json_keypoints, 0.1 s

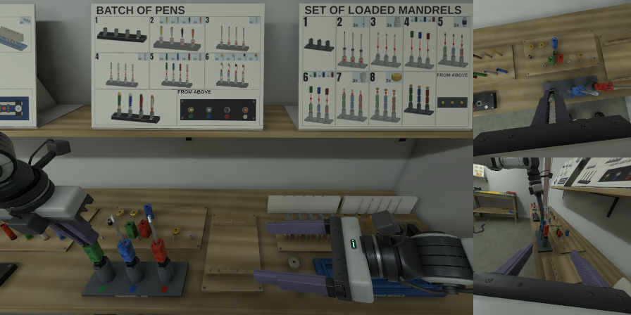R 422 -35 1000, 23 91 -34, 97 -25 0, 100. L 435 352 984, 28 2 -96, 6 -100 0, 12. Base. Head 4 31. Camera 160 6 1367, 85 6 -52, 7 -100 0
{"right": {"points": [394.6, -144.8, 1040.5, 364.2, -20.7, 1000.0, 480.2, -50.0, 999.7]}, "left": {"points": [401.9, 349.6, 1098.7, 436.5, 336.3, 983.5, 434.4, 367.7, 983.6]}, "base": [0.0, 0.0, 0.000], "head": [0.072, 0.542]}

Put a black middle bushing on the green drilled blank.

{"right": {"points": [394.7, -144.7, 1040.5, 364.3, -20.6, 1000.0, 480.3, -49.9, 999.7]}, "left": {"points": [402.0, 349.7, 1097.8, 436.8, 330.4, 982.5, 434.0, 373.8, 982.6]}}
